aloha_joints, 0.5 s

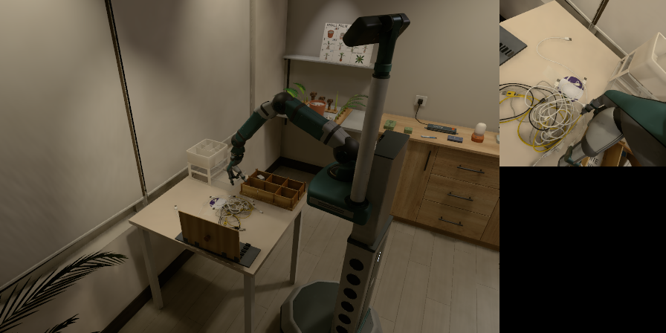R joints 0 59 82 33 0, 614 13 152, -52 0 -86, 86 0 -52, 58, tips 15 -3 126, 19 98 126, 6 44 86. Torso joints 756. Base. Camera -329 1239 1151, 50 -70 -51, -82 -58 0
[0.004, 1.035, 1.424, 0.579, 0.001, 0.61, 0.015, -0.003, 0.126, 0.019, 0.098, 0.126, 0.006, 0.044, 0.086, 0.756, 0.000, 0.000, 0.000]

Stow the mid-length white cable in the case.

[0.004, 1.035, 1.424, 0.579, 0.001, 0.75, 0.015, -0.013, 0.123, 0.015, 0.105, 0.124, 0.006, 0.043, 0.074, 0.756, 0.000, 0.000, 0.000]
